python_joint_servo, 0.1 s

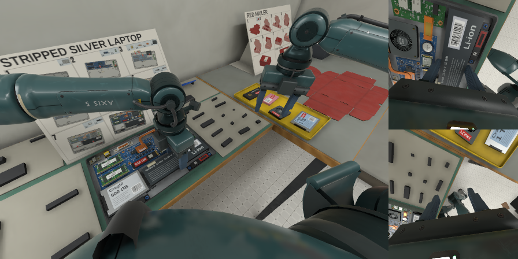R joints 117 80 -105 116 100 -98 72, 369 -368 113, 0 1 -100, -58 -82 -1, 67. L joints 97 5 -98 99 -84 82 -158, 357 -63 33, -1 0 -100, -95 -31 1, 57. Torso joints 255. Base. Head -20 46. Camera 105 -27 402, 66 -24 -72, -34 -94 0
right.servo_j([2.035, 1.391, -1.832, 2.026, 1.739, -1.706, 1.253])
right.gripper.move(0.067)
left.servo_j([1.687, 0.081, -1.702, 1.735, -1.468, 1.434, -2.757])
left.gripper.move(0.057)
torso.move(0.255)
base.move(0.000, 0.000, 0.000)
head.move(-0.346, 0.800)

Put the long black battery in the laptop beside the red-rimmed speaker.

left.servo_j([1.688, 0.081, -1.704, 1.737, -1.477, 1.429, -2.755])
left.gripper.move(0.046)
